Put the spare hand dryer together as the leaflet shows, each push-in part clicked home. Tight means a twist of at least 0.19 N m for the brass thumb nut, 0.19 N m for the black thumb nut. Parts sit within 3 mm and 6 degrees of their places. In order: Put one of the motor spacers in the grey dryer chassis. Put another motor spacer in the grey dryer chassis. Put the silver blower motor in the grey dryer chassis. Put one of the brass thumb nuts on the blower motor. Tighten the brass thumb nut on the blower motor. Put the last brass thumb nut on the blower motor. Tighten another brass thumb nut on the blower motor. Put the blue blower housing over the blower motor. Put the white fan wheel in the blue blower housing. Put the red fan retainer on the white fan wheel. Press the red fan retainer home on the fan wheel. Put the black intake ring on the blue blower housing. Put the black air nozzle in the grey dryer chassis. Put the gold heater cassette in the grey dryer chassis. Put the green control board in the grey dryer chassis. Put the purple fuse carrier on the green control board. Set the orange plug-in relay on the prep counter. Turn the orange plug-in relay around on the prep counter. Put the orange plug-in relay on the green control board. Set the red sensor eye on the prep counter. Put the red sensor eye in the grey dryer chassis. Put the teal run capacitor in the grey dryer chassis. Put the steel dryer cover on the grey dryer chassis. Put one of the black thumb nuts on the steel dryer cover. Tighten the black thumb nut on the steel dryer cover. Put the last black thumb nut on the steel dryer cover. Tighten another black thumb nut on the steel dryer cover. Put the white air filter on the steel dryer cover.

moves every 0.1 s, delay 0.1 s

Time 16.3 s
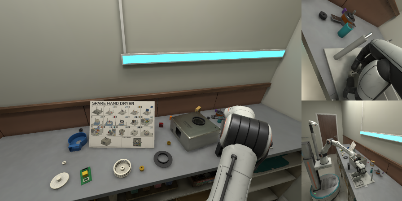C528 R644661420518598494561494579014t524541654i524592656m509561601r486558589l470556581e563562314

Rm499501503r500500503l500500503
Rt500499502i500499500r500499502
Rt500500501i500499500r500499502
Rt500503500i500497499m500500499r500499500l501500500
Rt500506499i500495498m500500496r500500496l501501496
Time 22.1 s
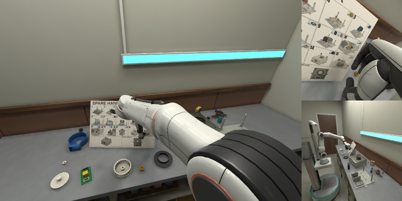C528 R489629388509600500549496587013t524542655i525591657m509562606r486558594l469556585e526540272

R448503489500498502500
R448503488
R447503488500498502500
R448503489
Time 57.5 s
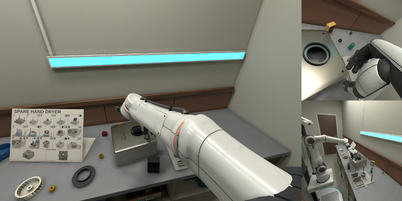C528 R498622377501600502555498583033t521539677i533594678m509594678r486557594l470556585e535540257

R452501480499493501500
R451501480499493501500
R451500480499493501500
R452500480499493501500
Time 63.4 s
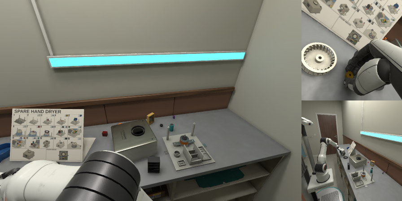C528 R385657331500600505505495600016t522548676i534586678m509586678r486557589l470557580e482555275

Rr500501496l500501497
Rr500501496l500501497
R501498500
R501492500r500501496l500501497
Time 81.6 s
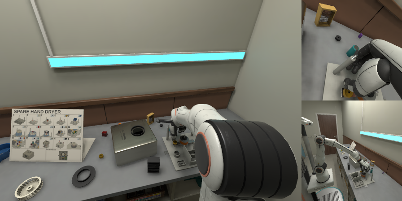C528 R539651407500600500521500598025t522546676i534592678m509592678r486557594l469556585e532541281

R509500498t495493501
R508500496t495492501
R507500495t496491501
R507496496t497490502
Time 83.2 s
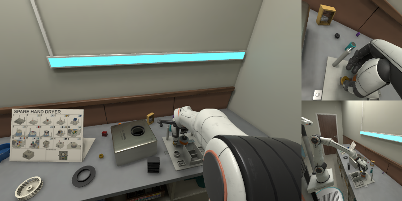C528 R540646398500600500521500598030t521540677i534592678m509592678r486557594l469556585e531540271

R497512499
R498511502
R498510504t501502500
R497504505
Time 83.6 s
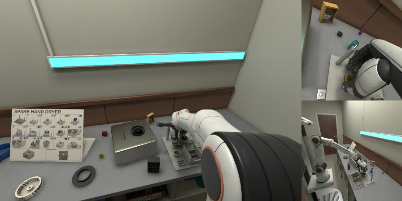C528 R538651399500600500521500598034t521536677i534592678m509592678r486557594l469556585e531540274

R496500505t500506499
R496499506t501508498
R497499507t501509498
R498499507t500510498
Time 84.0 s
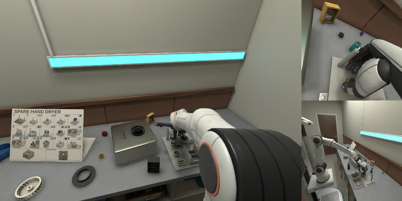C528 R536651401500600500521500598034t523537677i534592678m509592678r486557594l469556585e531540276

R500499507t499510498
R501498507
R502498507t497507498
R503499507t496505499
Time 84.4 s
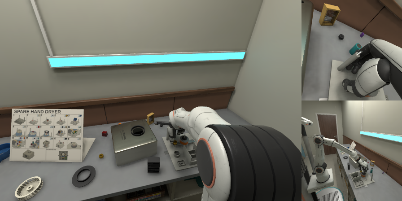C528 R536651403500600500521500598026t524544676i534592678m509592678r486557594l469556585e531540277

R504500506t496502500
R505500505t496499500
R506499503t496497501
R507499503t496496501
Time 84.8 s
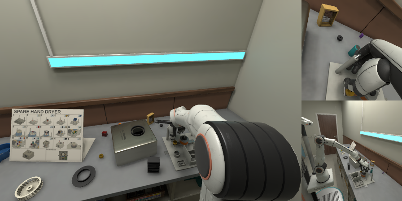C528 R538651406500600500521500598023t522547675i534592678m509592678r486557594l469556585e531541280

R507500502t496495501
R507500501t496494501
R508500499500500500500t496494501
R508500498t496493501
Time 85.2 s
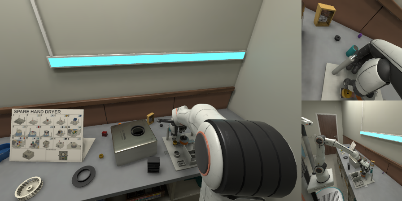C528 R540651407500600500521500598025t522545676i534592678m509592678r486557594l469556585e532541281

R508501496
R507500495t496492501
R507496495t496491501
R507491495t497490501
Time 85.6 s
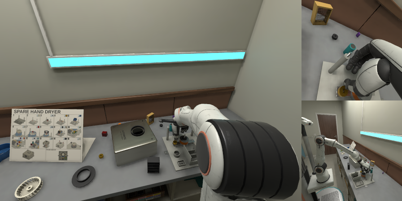C528 R543651407500600500521500598026t520545676i534592678m509592678r486557594l469556585e532541281

R502488490t498490501
R495487484t500492501
R489491481
R488497482t504498501
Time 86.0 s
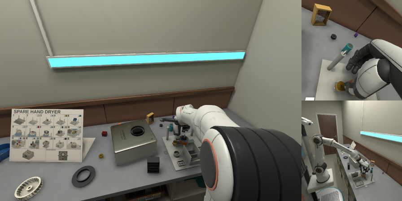C528 R542646401500600500521500598035t518535677i534592678m509592678r486557594l469556585e531540274

R493500489t503504500
Rt502506500
hold
hold
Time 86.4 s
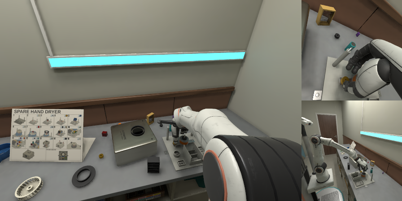C528 R540646399500600500521500598031t521540677i534592678m509592678r486557594l469556585e531540271

R498504497
R496509496
R497512499
R499512503
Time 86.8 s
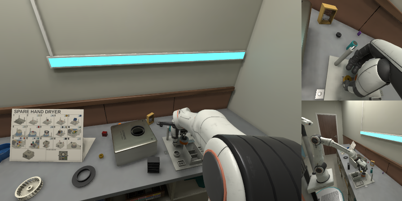C528 R539649398500600500521500598031t520539677i534592678m509592678r486557594l469556585e531540272

R498510504t502502499
R496504505
R496499505t501507498
R496499506t501508498
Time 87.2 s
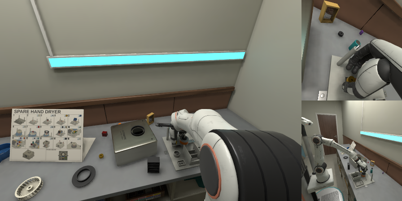C528 R537651399500600500521500598035t521536677i534592678m509592678r486557594l469556585e531540274

R497499507t500509498
R498499507t500509499
R500499507t499509499
R501499507t498508499
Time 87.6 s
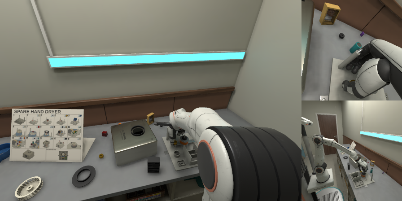C528 R536652402500600500521500598031t524540677i534592678m509592678r486557594l469556585e531540276

R502499507
R503499506t496504499
R504499506t496502499
R505499505t496499500
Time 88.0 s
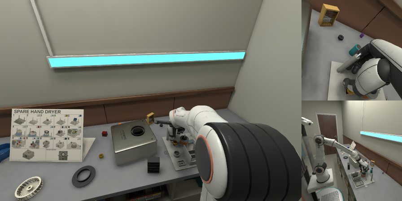C528 R536651405500600500521500598024t523547676i534592678m509592678r486557594l469556585e531541280

R506499504t496498500
R507499503t496496500
R507500502t496495501
R507500500t497495501
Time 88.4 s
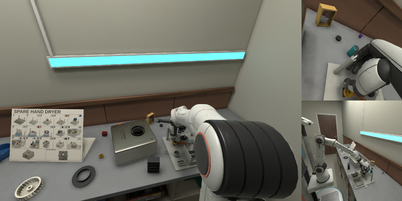C528 R538651407500600500521500598025t522546675i534592678m509592678r486557594l469556585e532541281

R508500499t497494501
R508501498
R507501496t496493501
R507500495t496492501
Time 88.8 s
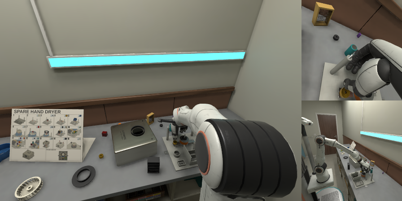C528 R541651407500600500521500598025t522545676i534592678m509592678r486557594l469556585e532541281

R508496495t496491502
R507492495t497490502
R501488490t499491502
R495486484
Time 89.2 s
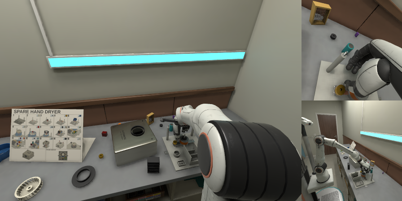C528 R544649406500600500521500598028t518542676i534592678m509592678r486557594l469556585e532541280

R490491480t502492501
R488498481t503497500
R493500489t502504499
Rt502505499
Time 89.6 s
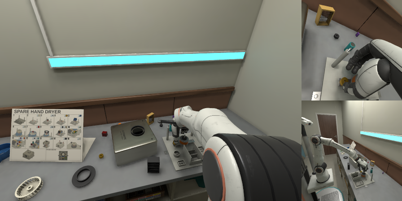C528 R540646399500600501521499598035t520536677i534592678m509592678r486557594l469556585e531540272

R500499500t501504500
hold
R500500499
R498505497
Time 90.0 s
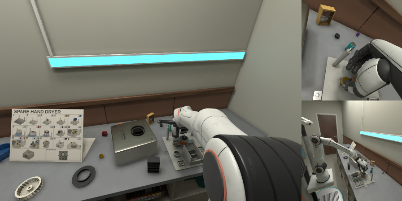C528 R540646399500600500521500598030t521541677i534592678m509592678r486557594l469556585e531540271

R497509496
R497512499
R498512503
R498509504
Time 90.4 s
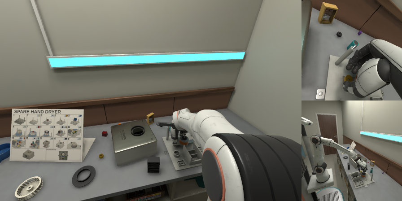C528 R539650398500600500521500598033t521538677i534592678m509592678r486557594l469556585e531540272

R497503505t501505499
R496499505t501507498
R496499506t501508498
R497499507t501509498
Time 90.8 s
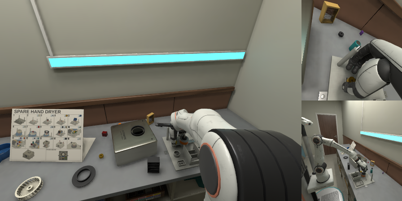C528 R537651400500600500521500598035t521536677i534592678m509592678r486557594l469556585e531540275

R498499508t501510498
R499499508t500510498
R501499507t498509498
R502499506t497507499
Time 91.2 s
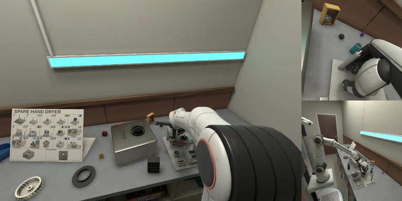C528 R536652403500600500521500598027t524544676i534592678m509592678r486557594l469556585e531540278

R503499506
R504499506t495501500
R505499505t496499500
R506499503t496497500
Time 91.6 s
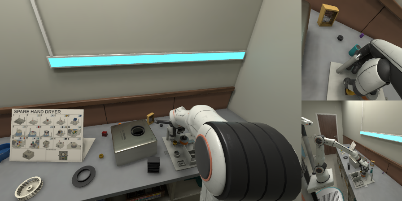C528 R537651406500600500521500598023t522547675i534592678m509592678r486557594l469556585e531541280

R507500503t497495501
R507500502t497494501
R507500500t497494501
R507500499t496494501
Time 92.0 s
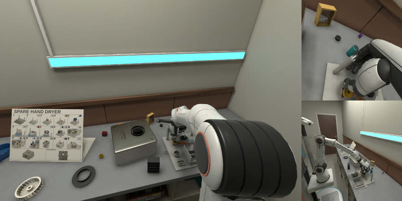C528 R539651407500600500521500598025t522546676i534592678m509592678r486557594l469556585e532541281

R508500498t496493501
R508501496t496492501
R507500495t496491501
R507496496t496490502
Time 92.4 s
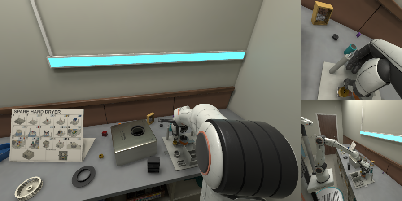C528 R542651407500600500521500598025t521546675i534592678m509592678r486557594l469556585e532541281

R506492495t497489502
R501488489
R495487483
R490491481t501492501
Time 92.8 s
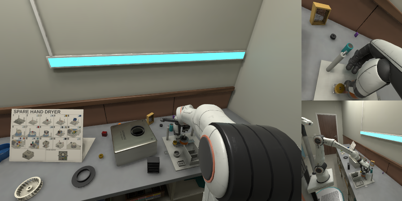C528 R543647404500600500521499598029t517542676i534592678m509592678r486557594l469556585e532540278

R488497482t503496501
R492500489t503504500
R497500496t502506499
hold
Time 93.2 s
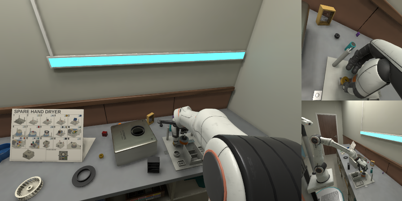C528 R540646399500600501521499598033t520537677i534592678m509592678r486557594l469556585e531540271

hold
R499504497t501501500
R497509496
R497512499
